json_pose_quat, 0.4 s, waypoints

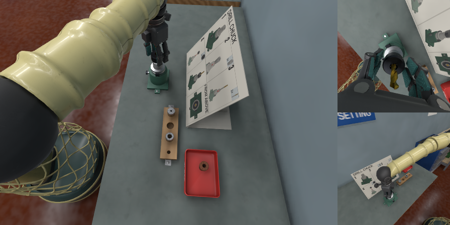R 764 157 161, 0 0 -100, 51 -86 0, 60. Camera 729 -357 668, 8 44 -89, 99 -15 1
{"arm": {"position": [0.764, 0.157, 0.161], "rotation": [0.002, 0.965, 0.263, 0.001], "gripper": 0.060}}

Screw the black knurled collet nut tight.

{"arm": {"position": [0.764, 0.157, 0.160], "rotation": [0.002, 0.769, 0.639, 0.000]}}
